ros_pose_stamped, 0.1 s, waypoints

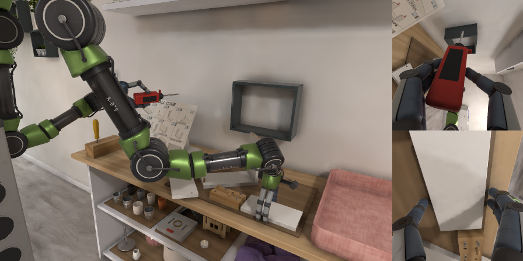R 490 -591 808, 0 0 -100, -100 -1 0, 114, tips 0 -67 146, 12 64 147, -12 64 147. L 512 -4 1129, 66 -73 -20, -3 -28 96, 35, tips 0 19 141, 12 -33 148, -12 -32 148. Base. Camera -253 -790 1314, 79 54 -30, 57 -82 1
right_pose: {position: {x: 0.4900, y: -0.5909, z: 0.8080}, orientation: {x: 0.709, y: -0.705, z: -0.001, w: 0.002}}
right_gripper: {position: 0.1138}
right_thumb: {thumb_x: 0.0000, thumb_y: -0.0665, thumb_z: 0.1459}
right_index: {index_x: 0.0115, index_y: 0.0643, index_z: 0.1471}
right_middle: {middle_x: -0.0115, middle_y: 0.0645, middle_z: 0.1470}
left_pose: {position: {x: 0.5119, y: -0.0040, z: 1.1294}, orientation: {x: 0.747, y: 0.201, z: 0.290, w: 0.564}}
left_gripper: {position: 0.0345}
left_thumb: {thumb_x: 0.0000, thumb_y: 0.0190, thumb_z: 0.1407}
left_index: {index_x: 0.0115, index_y: -0.0328, index_z: 0.1476}
left_middle: {middle_x: -0.0115, middle_y: -0.0324, middle_z: 0.1476}
base: {forward: 0.0000, left: 0.0000, turn_left: 0.000}

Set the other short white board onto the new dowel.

right_pose: {position: {x: 0.4898, y: -0.5909, z: 0.8050}, orientation: {x: 0.710, y: -0.704, z: 0.001, w: 0.002}}
right_gripper: {position: 0.1139}
right_thumb: {thumb_x: 0.0000, thumb_y: -0.0657, thumb_z: 0.1459}
right_index: {index_x: 0.0115, index_y: 0.0645, index_z: 0.1469}
right_middle: {middle_x: -0.0115, middle_y: 0.0646, middle_z: 0.1469}
left_pose: {position: {x: 0.5117, y: -0.0032, z: 1.1295}, orientation: {x: 0.746, y: 0.201, z: 0.290, w: 0.565}}
left_gripper: {position: 0.0204}
left_thumb: {thumb_x: 0.0000, thumb_y: -0.0124, thumb_z: 0.1222}
left_index: {index_x: 0.0115, index_y: 0.0020, index_z: 0.1362}
left_middle: {middle_x: -0.0115, middle_y: 0.0013, middle_z: 0.1364}
